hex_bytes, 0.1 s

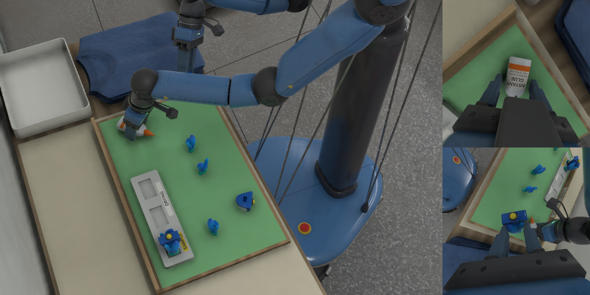R -107 1247 1133, -14 84 -53, -35 -54 -77, 33. L -249 1369 1030, -23 97 11, 42 0 91, 59. Base. Camera 1403, -1 82 57, 100 1 0

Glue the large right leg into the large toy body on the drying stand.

800800800800800800FEE7E07FD74C81C84575874D800800800
